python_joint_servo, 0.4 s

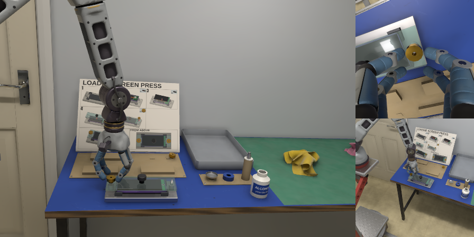R joints 69 41 123 1 16 -141, 406 -422 59, 0 0 -100, 31 95 0, 30, tips 18 -23 147, 18 23 147, -18 23 147, -18 -23 147. Torso joints 487. Base. Camera -488 -453 540, 94 -17 -31, -15 -99 8
arm.servo_j([1.199, 0.719, 2.138, 0.009, 0.286, -2.468])
arm.gripper.move(0.030)
arm.move_thumb(0.018, -0.023, 0.147)
arm.move_index(0.018, 0.023, 0.147)
arm.move_middle(-0.018, 0.023, 0.147)
arm.move_ring(-0.018, -0.023, 0.147)
torso.move(0.487)
base.move(0.000, 0.000, 0.000)

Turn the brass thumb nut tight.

arm.servo_j([1.191, 0.712, 2.161, 0.003, 0.273, -2.951])
arm.move_middle(-0.018, 0.023, 0.146)
